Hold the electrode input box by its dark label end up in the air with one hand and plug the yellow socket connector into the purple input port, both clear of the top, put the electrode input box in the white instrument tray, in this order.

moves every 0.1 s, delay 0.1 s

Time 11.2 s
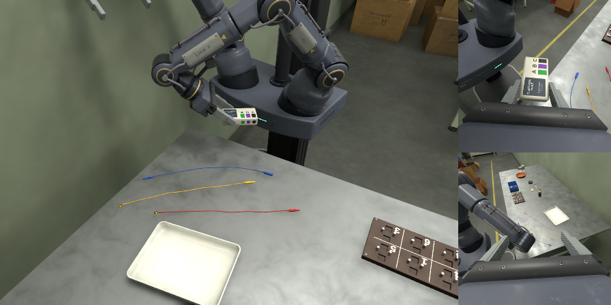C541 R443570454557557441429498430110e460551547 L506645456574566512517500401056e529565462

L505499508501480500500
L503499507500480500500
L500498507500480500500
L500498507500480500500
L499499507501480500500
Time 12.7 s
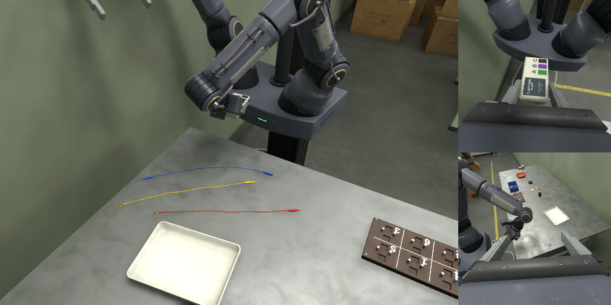C541 R443570454557557441429499430110e460551547 L505644465525564573595500467056e545560455

L496498495500480500500
L495498490500480500500
L494499487500481500500
L493499485500480501500
L493499485500481501500
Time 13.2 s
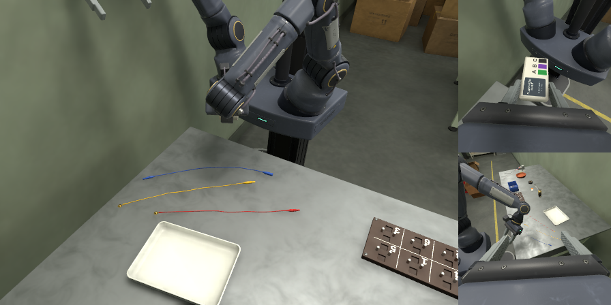C541 R443570454557557441429499430110e460551547 L501643460498564577600500502056e552557453

L494498484500480500500
L493499483500480500500
L493499483500480500500
L494499483500480500500
L494498483500481500500
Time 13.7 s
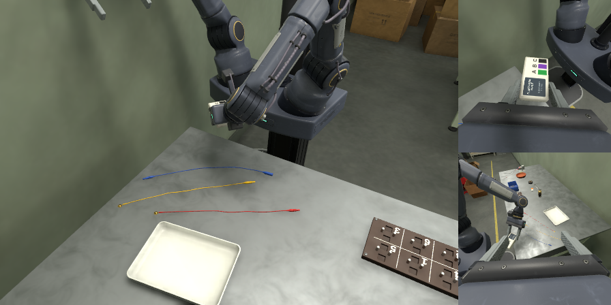C541 R443570453557557441429499430110e460551547 L498643451471564571593500537056e558556453

L494498482500480500500
L494499483500480500500
R503501500500499500490 L494499482500480501500
R511511495500497500500 L494499482500481500500
R522522489500494500481 L495498481499481500500
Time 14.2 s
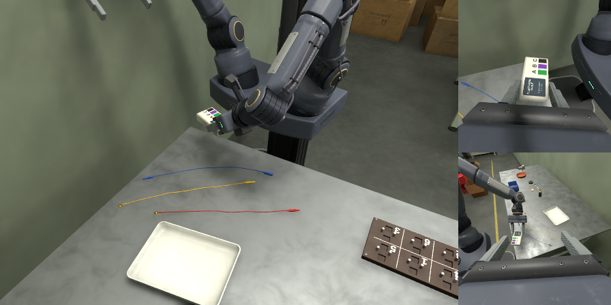C541 R445572453558557442430499428110e460551546 L494643442448564557574500567056e563554454

R531532483500490500500 L499498480499480500500
R535535481500489500471 L503498479500480500500
R536539480500488500500 L508499476500480500500
R536538481500489500489 L512499475500481501500
R536538481500489500500 L516499474500481501500
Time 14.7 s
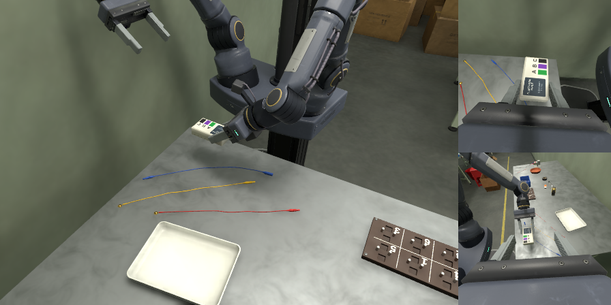C541 R462590443569556454445499416071e460553538 L496643430432564535546500589056e569551456

R537539480500488501490 L519498473500480500500
R536538480500488501500 L519498473500480500500
R536539480501488500491 L520498473500480500500
R535538481500489500500 L520499473500480500500
R536539481500489500490 L520499472500480500500
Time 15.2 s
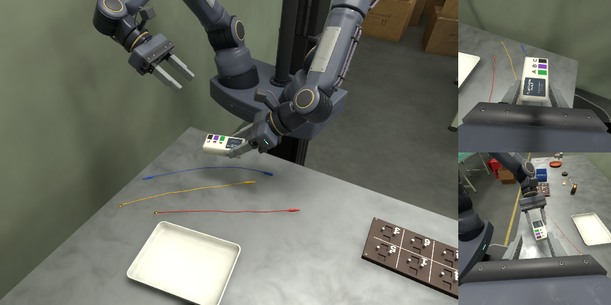C541 R482613431577557472466499406045e459560523 L507642414423564506508500600056e577549459

R535539481500489500500 L520499472499480500500
R534538480500489500490 L520499473499481500500
R534538481500488500500 L520498473500481500500
R535538481500488500493 L521498473500480500500
R535538481500489500500 L521498473500480500500
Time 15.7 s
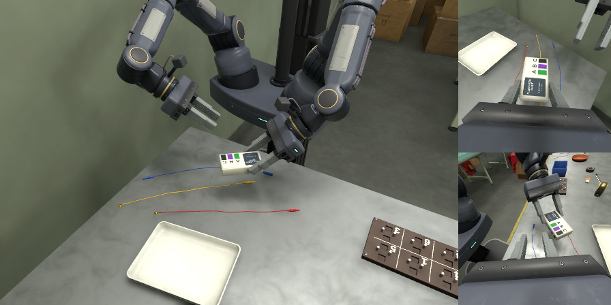C541 R500633420581557489486500401024e463575503 L517642399426564479473500596056e582548461

R535539481500489500500 L521498473500480500500
R532540482500490500500 L521498473500481500500
R530542483500490500500 L521498474499481500500e499500502
R524539487499492500500 L519498477499482500500
R520535490499494500500 L516498481500485500500
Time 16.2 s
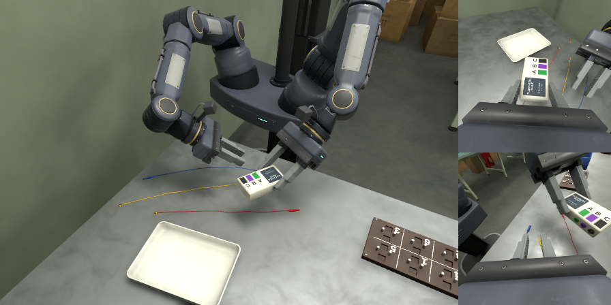C541 R514652412582557503503500400024e472597486 L527642386435564458445500584055e583548463

R510521495500497500500 L510498489500491500500
hold
hold
hold
R500499501
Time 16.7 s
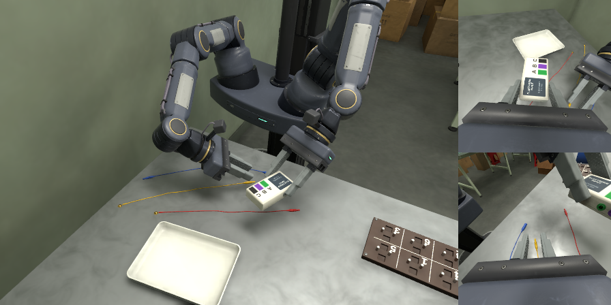C541 R517658410582557505506500400024e475603483 L530642383439564453439500579056e583548463

L500499501
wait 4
R500499502
R499499502 L498498502
R498499502
L498498502
R500499502
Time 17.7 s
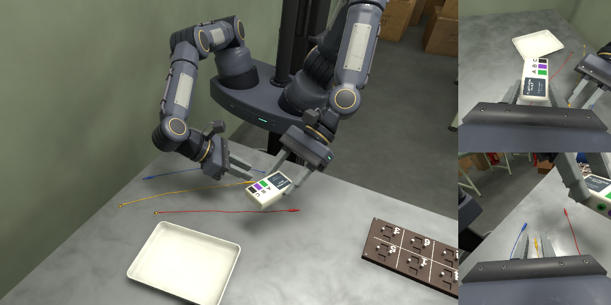C541 R516658410582557505506500400024e474603483 L529642383439564453439500579056e583548463

hold
R500499502499500500497
R500506501
R500514501500499500500
R500517501500499500497
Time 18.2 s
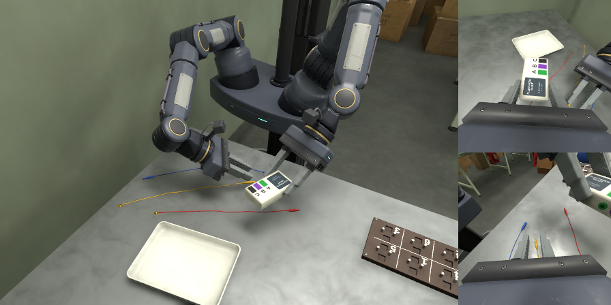C541 R517661410582557505506500400019e474604483 L529641383439564453439500579056e583548463

R499513501500499500497
R500508501
R500505501
R500502501
hold
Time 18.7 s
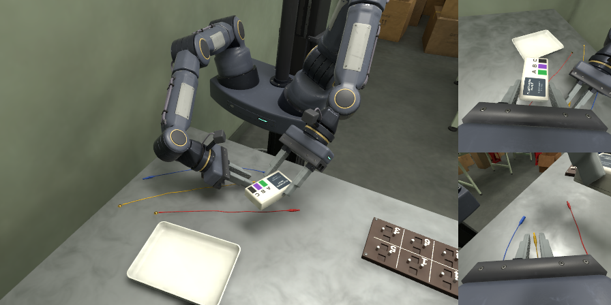C541 R517665410582557506507500400018e475608482 L529641383439564453439500579056e583548463

hold
hold
hold
hold
hold
R500500502500500500482
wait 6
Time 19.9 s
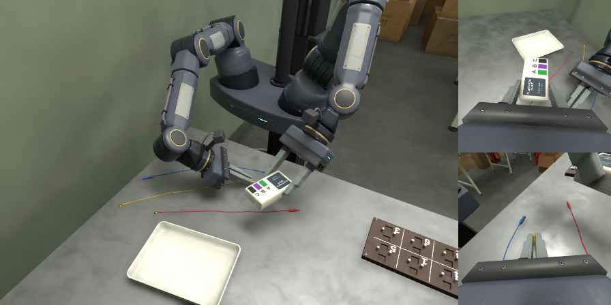C541 R516665410582557506507500400005e475608482 L529642383439564453439500579056e583548463

hold
R500485501500501500500
R499472500500504500500
R498470496499509500500
R496481494500514500500
R495487492500518500500
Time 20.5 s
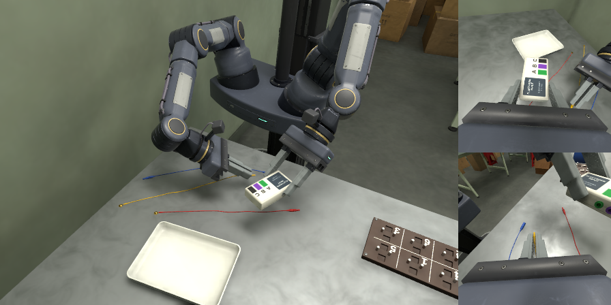C541 R516656409582557499498500400005e472598485 L529641383439564453439500579056e583548463

R494488492500519500500
R494488493500519500500
R493488492500518500500
R494489492500518500500
R494489492500518501500
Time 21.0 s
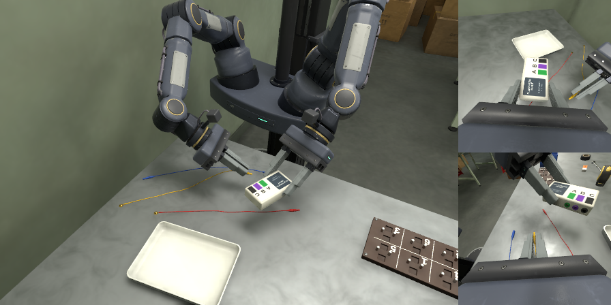C541 R513650404576557470463501407005e469584493 L529642383439564453439500579056e583548463

R494488493499518501500
R493488493499518500500e505479512 L500499502
R492489493500518500500e506481512 L497499505
R492489493500518500500 L495500509
R492488493500518500500 L493499511
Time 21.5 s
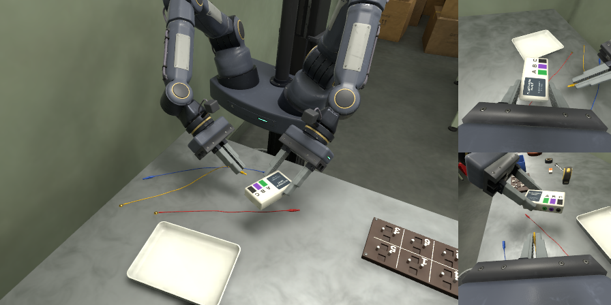C541 R509645400564557449438500422005e471574500 L528642384439564453439500579056e584548463

R493488493500518500500 L493499511
R496490492500515500500 L493499510
R499493491499511501500 L494500510
R503496491499506501500 L496499507
R505498493500503500500
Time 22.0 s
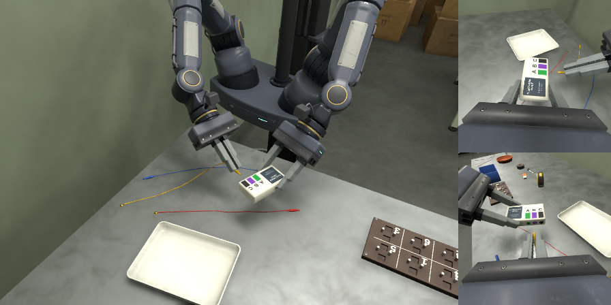C541 R507641395549557434420500440005e475569502 L525642389439564453439500579055e584547465

hold
R501499500
hold
hold
hold
